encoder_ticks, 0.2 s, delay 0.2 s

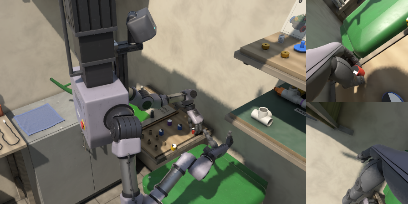R joints -12 26 134 56 -27 82, 479 -197 371, 36 91 21, 93 -32 -19, 96, tips 15 -12 123, 26 105 124, 5 106 125, -16 106 122, -40 102 103. L joints 43 4 42 40 -79 -83, 609 212 35, 0 0 -100, -26 97 0, 23, tips 15 -28 125, 22 -66 125, 5 -66 126, -11 -40 66, -27 -37 59. Torso joints 589. Base. Camera -276 -1206 1385, 33 76 -57, 92 -40 0
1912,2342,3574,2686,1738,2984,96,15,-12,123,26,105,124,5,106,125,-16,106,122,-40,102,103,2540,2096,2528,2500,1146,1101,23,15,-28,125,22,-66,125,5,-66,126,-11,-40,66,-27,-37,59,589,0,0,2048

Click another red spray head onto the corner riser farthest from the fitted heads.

1912,2342,3574,2686,1739,2984,96,15,-12,123,26,105,124,5,106,125,-16,106,122,-40,102,103,2540,2096,2527,2499,1146,1101,5,22,-77,97,20,-39,114,5,-40,112,-11,-40,61,-27,-37,56,589,0,0,2048
